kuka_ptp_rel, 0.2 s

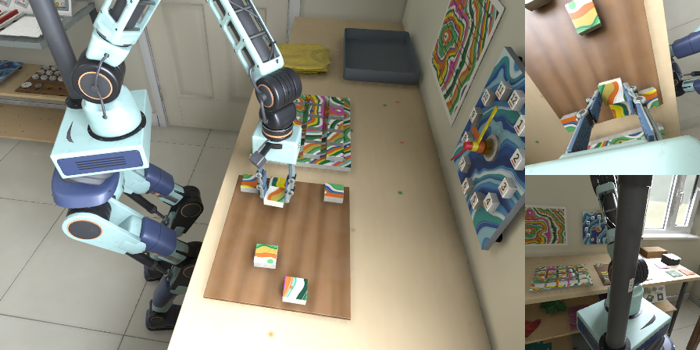R joints 3 33 -40 110 28 47 -124, 407 -264 66, 0 0 -100, -91 42 0, 47. Torso joints 298. Camera 270 -843 712, 13 70 -70, 98 -18 -1

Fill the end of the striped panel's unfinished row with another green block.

PTP_REL {A1 -7.53, A2 -1.16, A3 -3.90, A4 0.80, A5 0.61, A6 1.53, A7 17.40}
GRIP(39.1)
